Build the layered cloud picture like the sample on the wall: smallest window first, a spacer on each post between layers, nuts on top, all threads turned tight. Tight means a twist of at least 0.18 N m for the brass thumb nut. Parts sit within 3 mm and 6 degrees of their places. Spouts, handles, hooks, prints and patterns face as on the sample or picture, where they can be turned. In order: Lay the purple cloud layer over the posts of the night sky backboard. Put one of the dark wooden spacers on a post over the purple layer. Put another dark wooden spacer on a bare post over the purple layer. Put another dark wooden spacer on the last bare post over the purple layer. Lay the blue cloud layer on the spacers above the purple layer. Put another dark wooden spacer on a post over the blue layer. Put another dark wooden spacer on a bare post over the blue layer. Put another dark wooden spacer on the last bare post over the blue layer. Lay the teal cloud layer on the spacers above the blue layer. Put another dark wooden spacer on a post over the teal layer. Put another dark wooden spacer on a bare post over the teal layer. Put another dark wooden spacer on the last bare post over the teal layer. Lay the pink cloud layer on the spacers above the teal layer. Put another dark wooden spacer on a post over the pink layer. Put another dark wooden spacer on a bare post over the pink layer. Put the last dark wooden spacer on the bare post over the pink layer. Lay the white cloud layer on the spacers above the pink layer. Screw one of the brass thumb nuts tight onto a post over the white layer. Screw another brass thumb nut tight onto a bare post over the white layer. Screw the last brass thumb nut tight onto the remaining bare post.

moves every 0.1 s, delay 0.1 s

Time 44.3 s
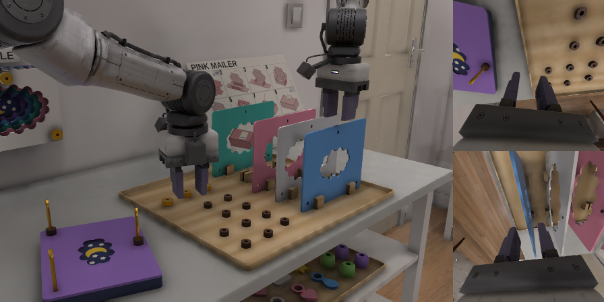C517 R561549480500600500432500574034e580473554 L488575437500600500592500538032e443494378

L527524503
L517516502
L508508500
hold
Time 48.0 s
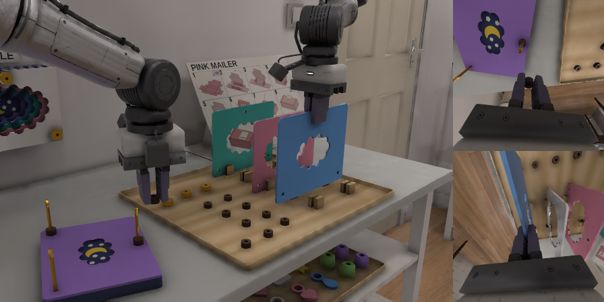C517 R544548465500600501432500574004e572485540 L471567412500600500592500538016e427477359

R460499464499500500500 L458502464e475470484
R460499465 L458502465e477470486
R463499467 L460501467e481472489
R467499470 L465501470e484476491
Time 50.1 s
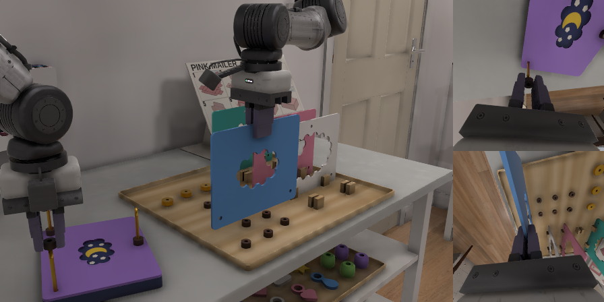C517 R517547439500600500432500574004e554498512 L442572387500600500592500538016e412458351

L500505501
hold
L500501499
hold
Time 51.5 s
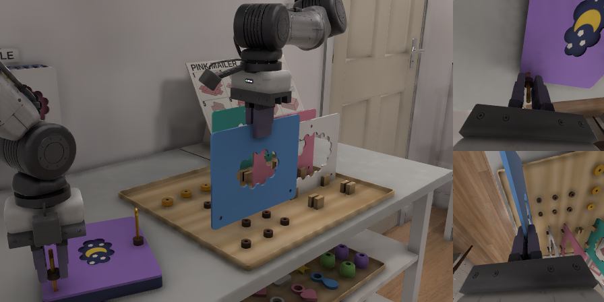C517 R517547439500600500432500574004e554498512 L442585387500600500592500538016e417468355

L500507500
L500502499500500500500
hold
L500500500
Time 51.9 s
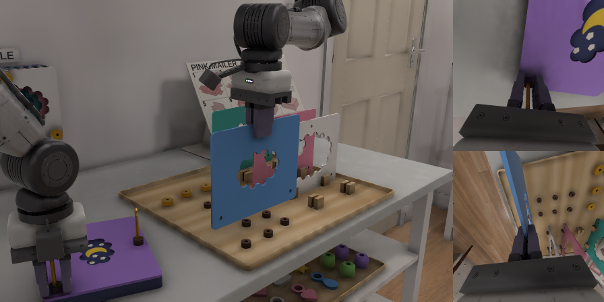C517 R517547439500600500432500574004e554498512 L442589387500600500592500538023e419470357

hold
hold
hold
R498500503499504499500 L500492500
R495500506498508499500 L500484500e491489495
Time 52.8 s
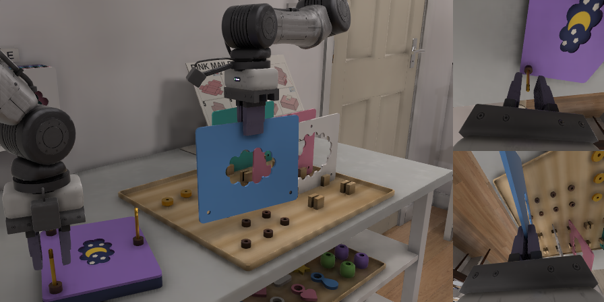C517 R512548445503600491455510589004e558497516 L442575388501600500592499538031e413461352

R482501520490527497500 L505474532504498493540
R483501519489527497500 L507482540505497491535
R483500519488527498500 L509487546505497490500
R482500519488526500500 L509490549506497489500
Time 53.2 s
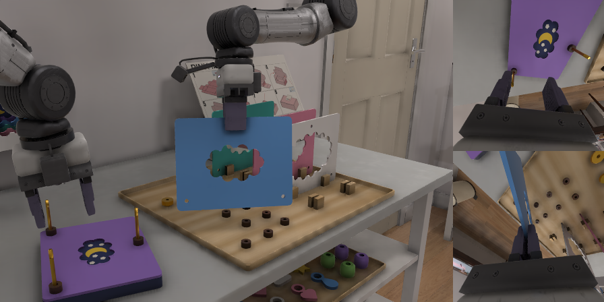C517 R505548452502597476489524597004e561495520 L444566401511599506590488541062e410459353

R482500518487525501500 L509491550506497489500
R481500518487525502500 L509491549506497489500e489514522
R481500519487525504500 L509491550506497489500
R481499519487525506500 L509490550506498488500
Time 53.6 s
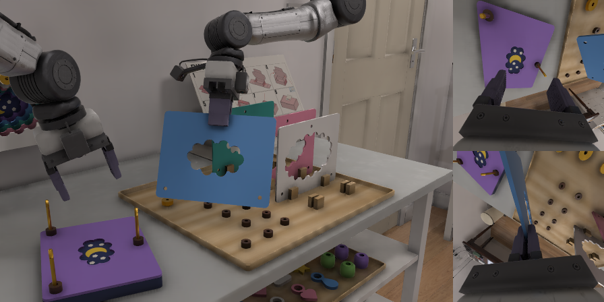C517 R496548460486590459526544586004e568491526 L448562424527595516585468543075e405466362

R482499518487525507500 L510490549506497488500
R481499519487525508500 L509491550506497489500
R480499519488525509500 L509492549505497489500
R481499520489524510500 L510494547505497489500
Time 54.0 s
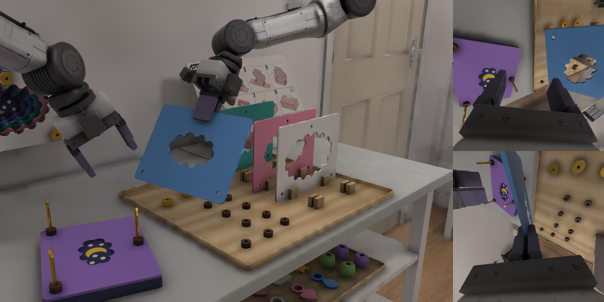C517 R489548467463580453546560566004e573487528 L451559443540589524578454543075e403471370

R483499518489522509500 L512498542506497489500
R485499516491520508500 L513504536506497490500
R489499512493515507500 L512508524504498492500
R494499507496510505500 L510509513503499494500
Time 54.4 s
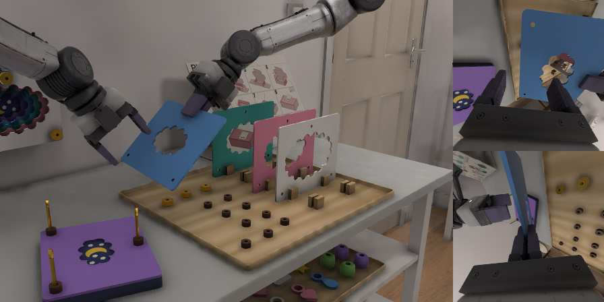C517 R482547474440568457554574540004e578484525 L456559460551579533568439542075e402477381

R496499504 L506506505
hold
R499500500
hold
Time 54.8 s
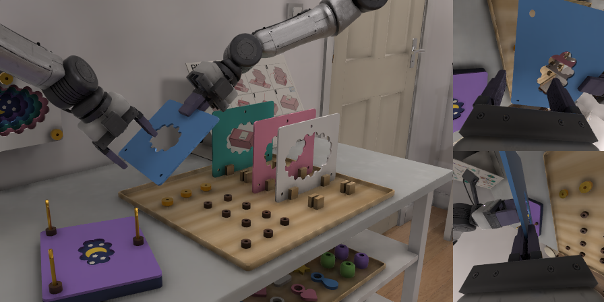C517 R481547476436565459554576535004e580483523 L458561462554577534565436541075e402480385

R500500500499500500500
hold
L501503501500499500496
L504507503
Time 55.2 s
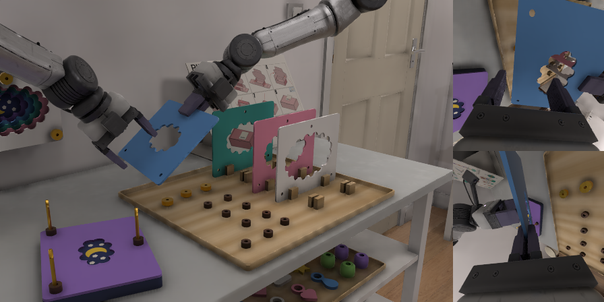C517 R481547476436564459554577534004e579484523 L458561462554577534565436541075e403480385

L508511505
L509514507501500500500
L508513506
L505508503
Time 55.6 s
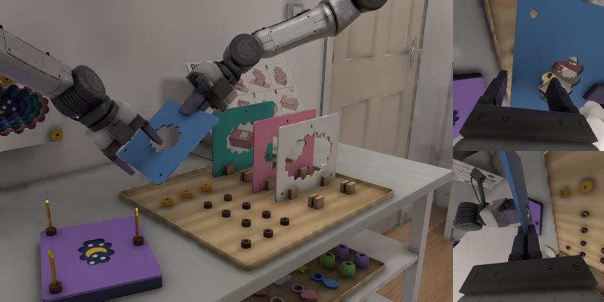C517 R481547476436564459554576535004e579484523 L461566464554576535565435541071e405483388

L503503501
hold
L500500500
hold
L500500500500500500460
L500500500500500500460
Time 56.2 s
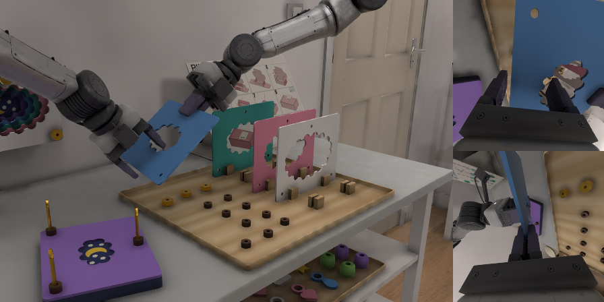C517 R481547476436564459554576534004e579484523 L462567464554576535565435541071e406484389

L500500500500500500460
hold
L500500500500500500460
L501500501500500500460
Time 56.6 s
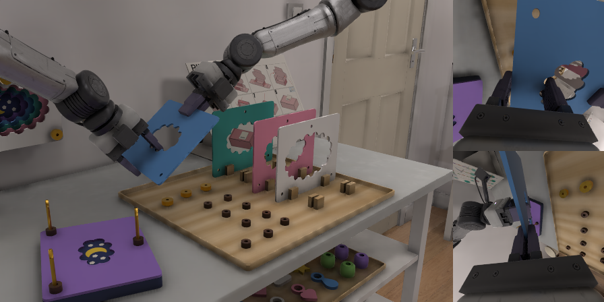C517 R481547476436564459554577535004e579484523 L462567464554576535565436541055e406484389

R500500500 L501500501500500500490
L500500500500500500490
L500500500500500500490
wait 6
R500500500500500500513
hold
hold
hold
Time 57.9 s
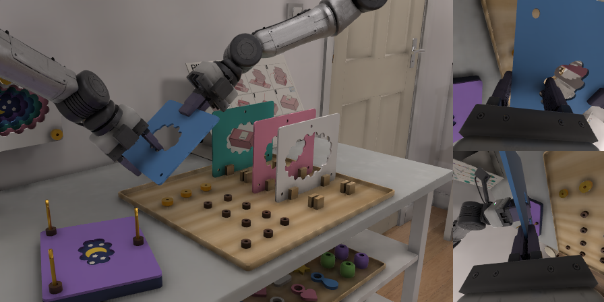C517 R481547476436565459555576535004e580483523 L462567464554576535565435541055e406484389

hold
hold
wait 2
R505495503500500500513
R510490507500500500517 L500499499
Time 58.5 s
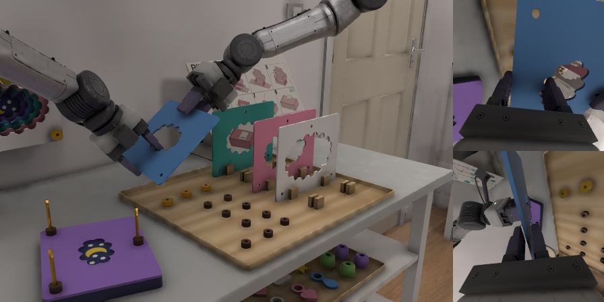C517 R481547476436564459554576535017e580483523 L462567464554577535565436541055e407484389

R518484513502497500500 L498498495498501502500
R522482517504493500500 L494498488496502506500
R520487521508487499500 L488497477494503511500e498492483
R516494522512480498500e492491551 L483495466492504514500
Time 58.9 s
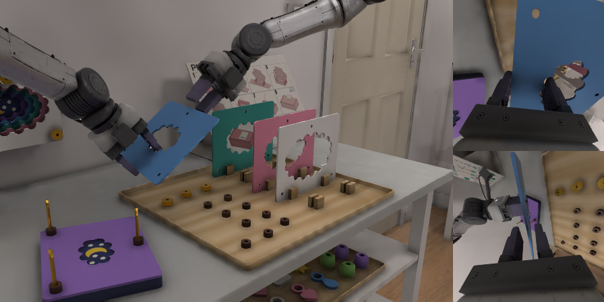C517 R487541481438566458553575539029e585478530 L461567462551579532568439542055e407484387

R512498524515475498500e483493556 L477495457490504516500
R514500526516473498500e481491554 L475497452491504516500
R516501527517472498500 L475499450492503515500
R515500527517472497500 L475500449493503513500
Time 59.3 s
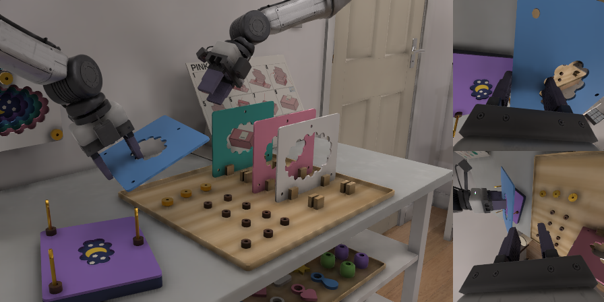C517 R494540491454576454537563568034e580474551 L453565445534592519581461544055e406477376

R514499527517472497500 L475501450493503513500
R514499528516472497500 L475502450494504513500
R515499528516472497500 L477505452494504513500
R514500529517473498500 L478508457494504512500
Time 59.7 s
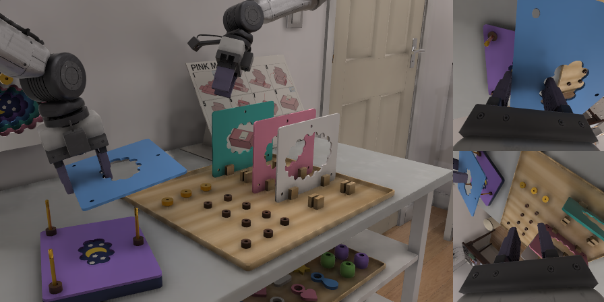C517 R500539502475588460505543590034e572469567 L443565424516598508589482542055e406468364

R514501530517472498500 L483512468495503510500
R515504531517472497500 L490514480497502508500
R516508533517473497500 L495515491498501505500e502506504
R517511533516474497500 L499512497
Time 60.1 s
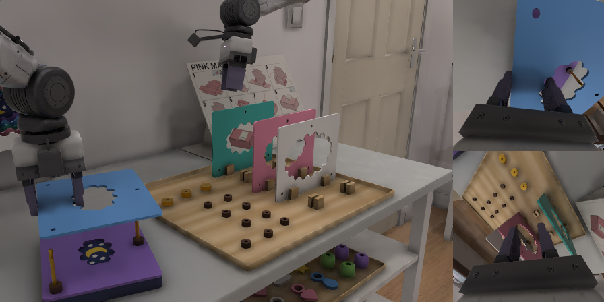C517 R506540515491597476468520593034e568465575 L436570410501600501592499539055e408465360

R516515532514477498500 L499507500
R514517528512480498500
R511515520508486499500
R507511514505491499500
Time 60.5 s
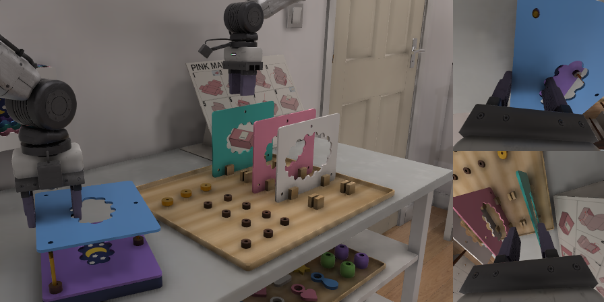C517 R512546528499600495439504579034e567462579 L435574409500600500592500539055e408467361

R504506507503496500500
R501502502
R500500500500500500500
hold
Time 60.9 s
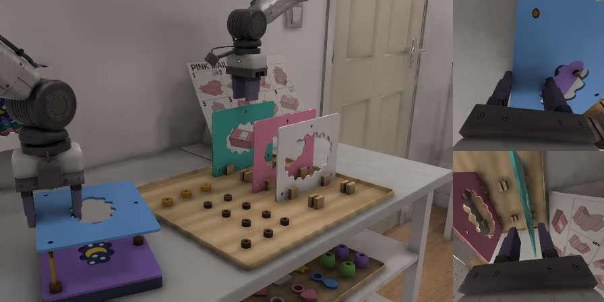C517 R514549532500600500433500574034e567461579 L435573409500600500592500539055e408467361

hold
hold
L500501501500501500500
L500503501501501500500
L500505500
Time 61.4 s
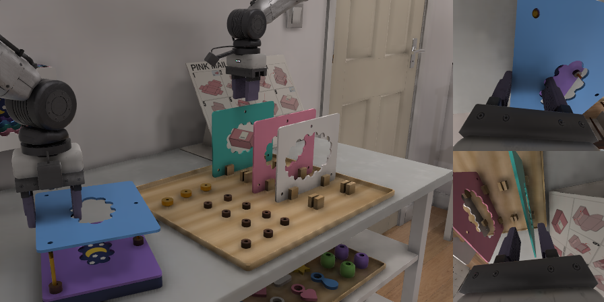C517 R514549532500600500433500574034e567461579 L435574409500600500592500538055e408467361

L500506499
L500506500
L500505501
hold
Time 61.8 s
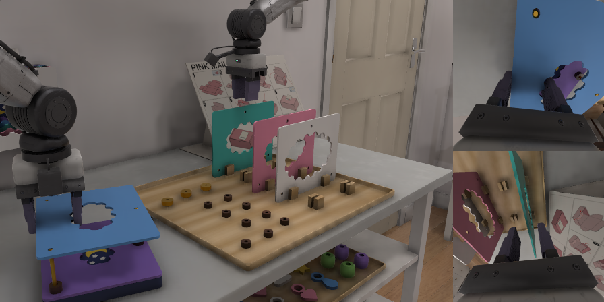C517 R514549532500600500433500574034e567461579 L435576409500600501593500538055e409469362

hold
hold
hold
L500506500
L500512500
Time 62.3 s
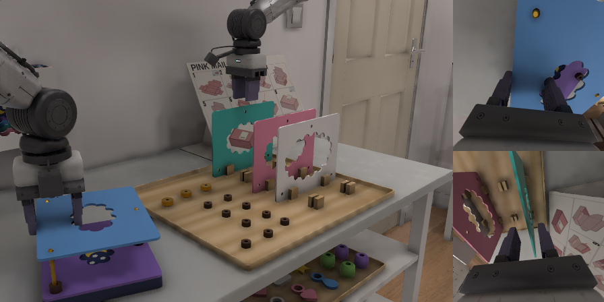C517 R514549532500600500433500574034e567461579 L435578409499600501593500538055e409469363

L501517500
L500520500
L500520500
L500518500500500500511
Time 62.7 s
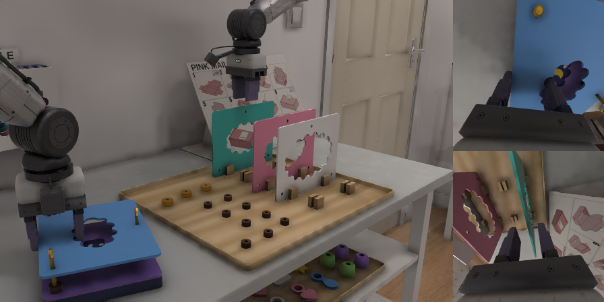C517 R514549532500600500433500574034e567461579 L435585409500600501592500538055e411474366

L500512500
L500506500
hold
hold
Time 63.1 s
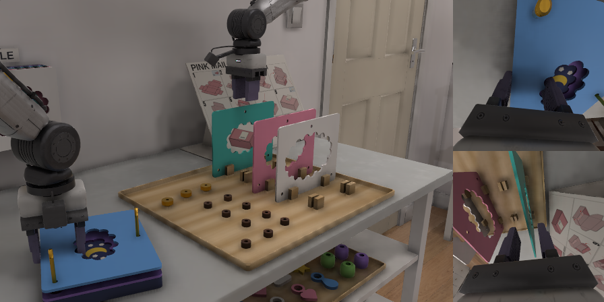C517 R514549532500600500433500574034e567461579 L435589409500600501592500538057e413476367

L500500500
hold
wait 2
L500492500
L500482500
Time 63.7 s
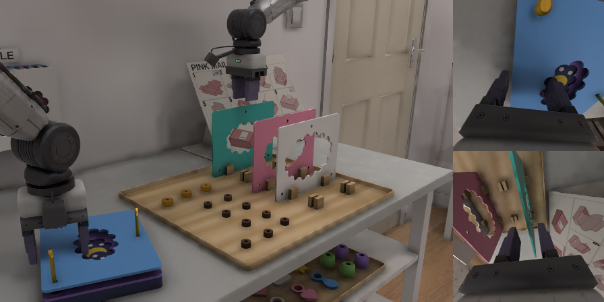C517 R514549532500600500433500574034e567461579 L435589409500600501593500538066e413476367

L499468499
L502458500500500500466
L516460504e494483487
L532470507
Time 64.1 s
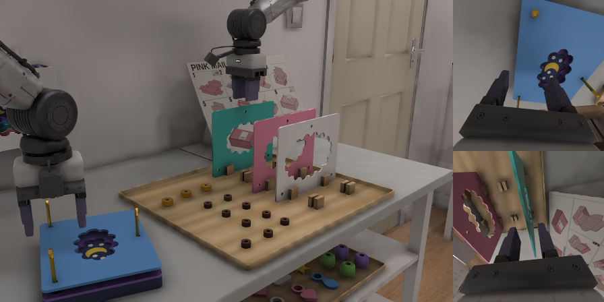C517 R514549532500600500433500574034e567461579 L436574409499600501592500538066e409469362

L546485511
L554494512
L557499514
L557500514e530526511
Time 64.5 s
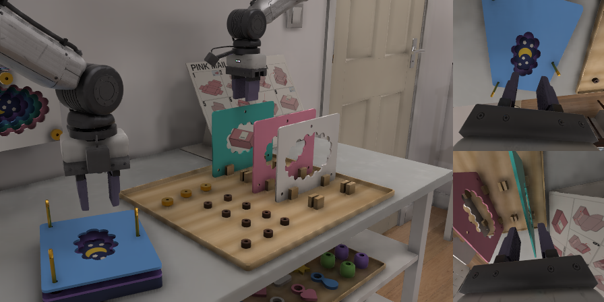C517 R514549532500600500433500574034e567461579 L455568414499600501593500538032e415472361

L556501513
L556502513
L556507512499500499500
L554513512
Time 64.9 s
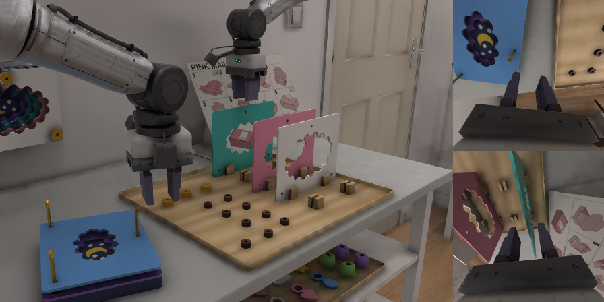C517 R514549532500600500433500574034e567461579 L481570420500600500592500538032e433485367

L551521512e539523522
L549526511e539521525
L545528511e538518525
R500500500 L540525509e536514524
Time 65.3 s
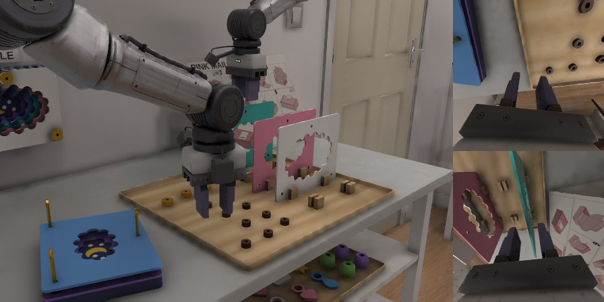C517 R514549532500600500433500574034e567461579 L499579425500600500592500538032e445492374

L530519506
L520512504
L509506502
L502502501
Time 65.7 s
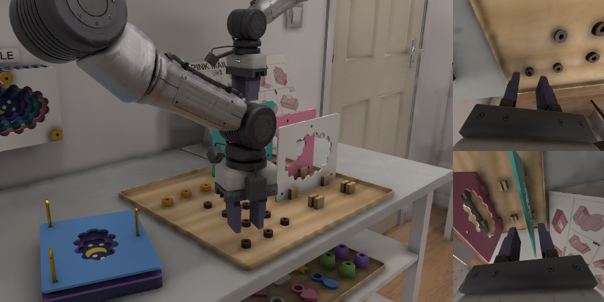C517 R514549532500600500433500574034e567461579 L511586427500600500592500538032e457496382

hold
hold
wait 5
L499505500
L499511500
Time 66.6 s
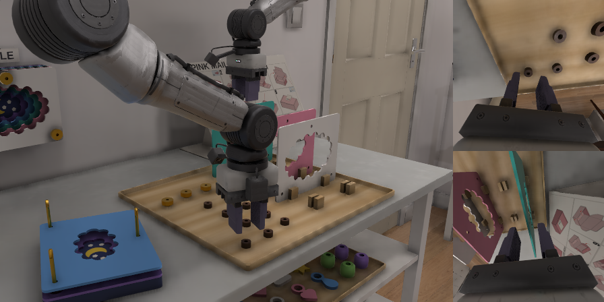C517 R514549532500600500433500574034e567461579 L511586427500600500592500538032e458496383

L499516500
L500517500500500500468
L500514500
L500508501
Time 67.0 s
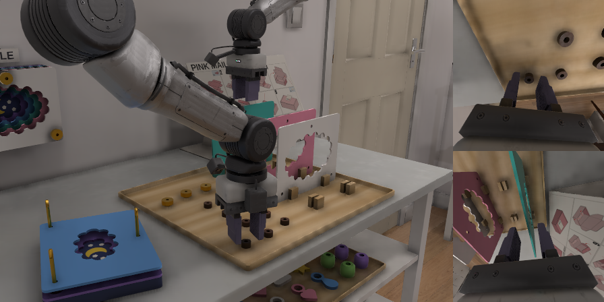C517 R514549532500600500433500574034e567461579 L511592427500600500592500538032e460497386

hold
hold
hold
hold
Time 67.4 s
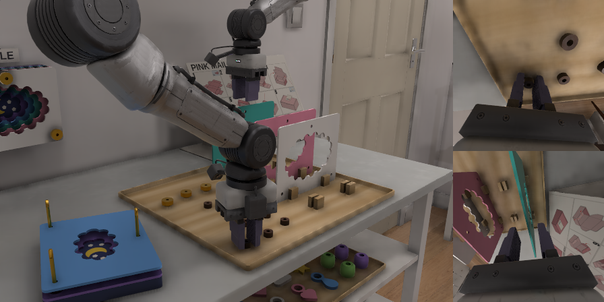C517 R514549532500600500433500574034e567461579 L511594428500600500592500538017e460498387

hold
hold
L500493499
L499483499
L493471499e485494484
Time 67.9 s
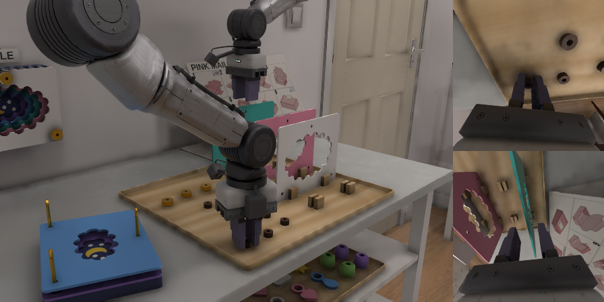C517 R514549532500600500433500574034e567461579 L511592427500600500592500538016e459497385

L486461499e478492479
L476457497e471489476
L468458495
L458466494
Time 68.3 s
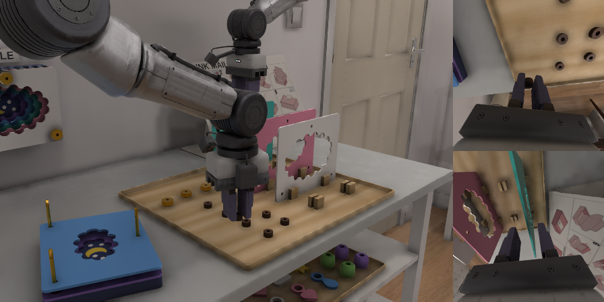C517 R514549532500600500433500574034e567461579 L505578427500600500592500538016e452494378

L451476494
L447487494
L445496494e460483489
L447501494e463483493
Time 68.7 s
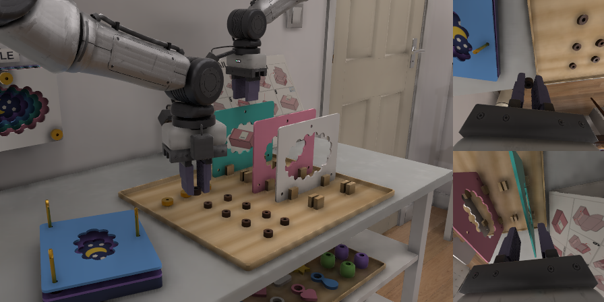C517 R514549532500600500433500574034e567461579 L484567424500600500593500538016e432485368

L452503494e468484494
L465502495
L477502497
L489501499
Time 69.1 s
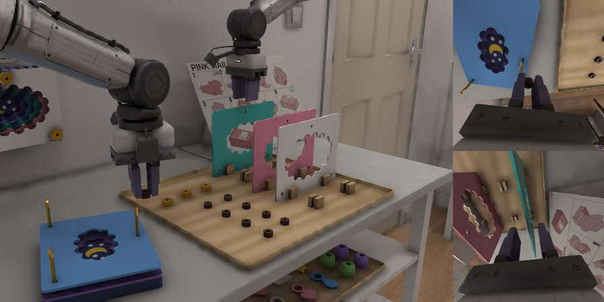C517 R514549532500600500433500574034e567461579 L467568421500600500592500538016e423480366

hold
hold
hold
hold
hold
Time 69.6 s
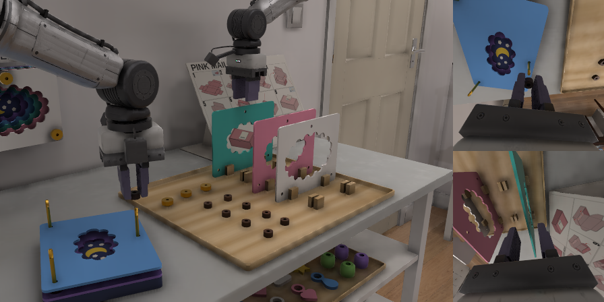C517 R514549532500600500433500574034e567461579 L464568421500600500592500538016e422479365

L501502501
L501504501
L500505501
L500505500
L500506500
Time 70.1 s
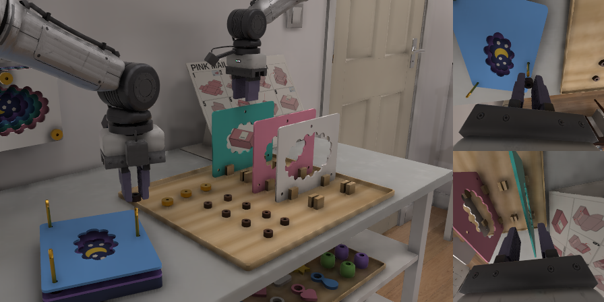C517 R514549532500600500433500574034e567461579 L464569421500600500592500538016e422480366

L500506500
L500505500
L500505500
L500506500
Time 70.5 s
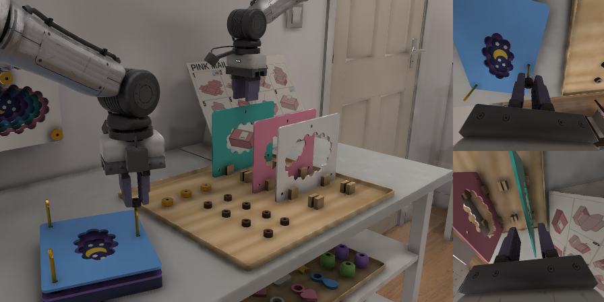C517 R514549532500600500433500574034e567461579 L464572421500600500592500538016e423481367

L500505501
L500503501
hold
hold
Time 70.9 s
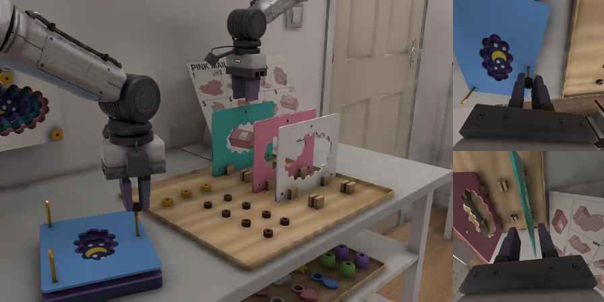C517 R514549532500600500433500574034e567461579 L464574422500600500592500538016e423482367

hold
L500509499
L500519499
L500526500
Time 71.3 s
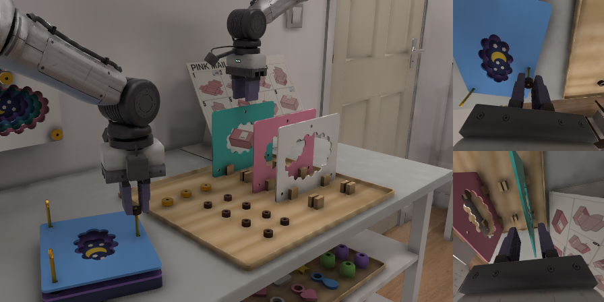C517 R514549532500600500433500574034e567461579 L464576421500600500592500538016e424482368

L500526501500500500510
L500519500500500500509
L500509500
hold
